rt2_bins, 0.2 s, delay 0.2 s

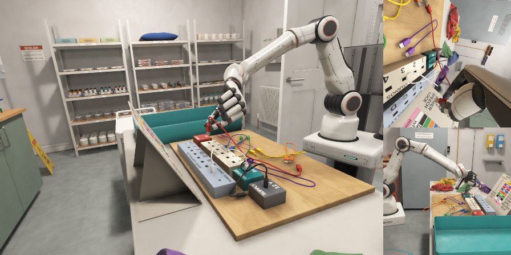R 765 -130 186, 87 -11 -48, 10 99 -5, 0, tips 21 51 176, 23 80 178, 9 64 89, -14 61 79, -31 59 72. Base. Camera 1209 407 388, -53 -80 -29, -82 57 -6

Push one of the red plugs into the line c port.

0 134 120 110 136 134 117 255 128 128 128 128 128 128 128 128 128 128 128 128 128 128 128 128 128 128
